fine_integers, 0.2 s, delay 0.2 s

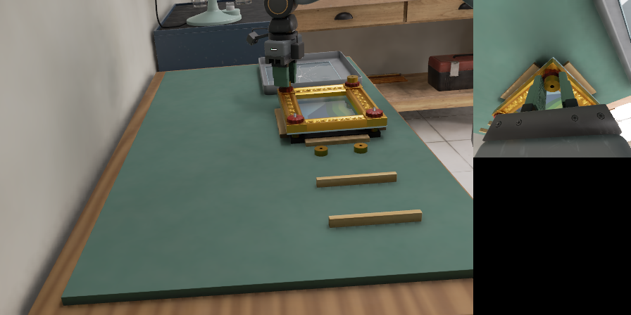R 627 -22 90, 0 0 -100, -28 -96 0, 26. Base. Camera 359 1165 448, 30 -86 -42, -95 -29 -8
62712,-2214,8990,-31072,4363,-4,2567,0,0,0

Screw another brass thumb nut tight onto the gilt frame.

62711,-2208,9082,-26394,16975,-31,0,3,0,1
